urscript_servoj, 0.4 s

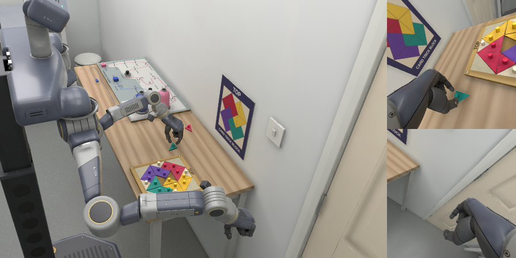R joints 87 69 -79 71 80 -58 -23, 476 -559 143, 0 0 -100, 100 0 0, 18, tips 15 24 125, 15 70 126, 7 43 74, -10 40 66, -22 39 60. L joints -36 28 42 80 7 -75 -46, 545 76 38, 0 1 -100, -77 63 0, 8, tips 15 -31 124, 15 -64 125, 7 -43 74, -10 -40 66, -21 -39 59. Torso joints 660. Base. Camera -54 -1153 1094, 40 71 -58, 89 -44 8
servoj([1.5262, 1.2014, -1.3733, 1.2313, 1.3948, -1.0192, -0.4045]) # right
rq_move(208) # right
set_thumb([0.015, 0.024, 0.125]) # right
set_index([0.015, 0.070, 0.126]) # right
set_middle([0.007, 0.043, 0.074]) # right
set_ring([-0.010, 0.040, 0.066]) # right
set_little([-0.022, 0.039, 0.060]) # right
servoj([-0.6295, 0.4897, 0.7266, 1.4008, 0.1277, -1.3058, -0.8062]) # left
rq_move(234) # left
set_thumb([0.015, -0.031, 0.124]) # left
set_index([0.015, -0.064, 0.125]) # left
set_middle([0.007, -0.043, 0.074]) # left
set_ring([-0.010, -0.040, 0.066]) # left
set_little([-0.021, -0.039, 0.059]) # left
set_torso([0.660])
set_base([0.000, 0.000, 0.0000])

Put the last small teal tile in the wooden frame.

set_ring([-0.010, 0.040, 0.065]) # right
set_little([-0.021, 0.039, 0.059]) # right
servoj([-0.6284, 0.4739, 0.7279, 1.3680, 0.1419, -1.2619, -0.8167]) # left
rq_move(255) # left
set_thumb([0.015, -0.037, 0.123]) # left
set_index([0.016, -0.056, 0.124]) # left
set_middle([0.006, -0.043, 0.074]) # left
set_ring([-0.010, -0.040, 0.065]) # left
